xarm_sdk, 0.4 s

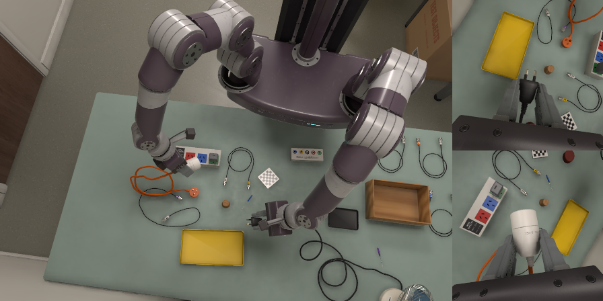R 367 -286 238, 5 35 -94, 61 73 30, 39. L 466 -24 191, 14 -51 -85, -94 -34 5, 28. Base. Camera 579 -98 1175, -30 -8 -95, -25 97 0
right.set_servo_cartesian([366.5, -285.9, 237.7, 162.1, -10.3, 143.5])
right.set_gripper_position(349)
left.set_servo_cartesian([465.9, -24.0, 191.1, 176.7, -31.7, -68.5])
left.set_gripper_position(251)
base.move(0.0, 0.0, 0.0)

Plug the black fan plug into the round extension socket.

right.set_servo_cartesian([434.3, -235.5, 231.0, 154.3, -16.4, 130.1])
right.set_gripper_position(13)
left.set_servo_cartesian([441.3, -65.9, 212.6, 175.4, -32.3, -68.5])
left.set_gripper_position(163)
base.move(0.1, 0.1, 0.0)
